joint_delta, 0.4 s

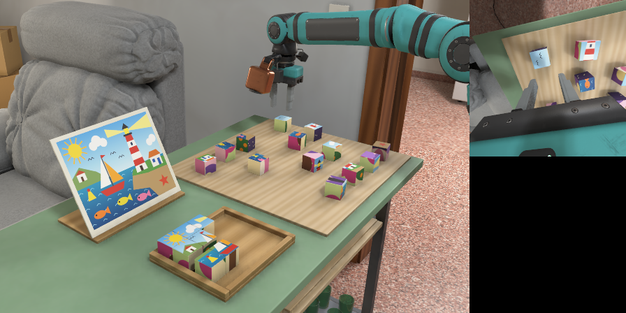R joints 13 23 75 0 81 -106, 871 -181 104, 0 0 -100, -100 -5 0, 43. Camera 114 1014 577, 56 -72 -42, -79 -62 1

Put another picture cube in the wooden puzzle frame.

R520521488496490481500
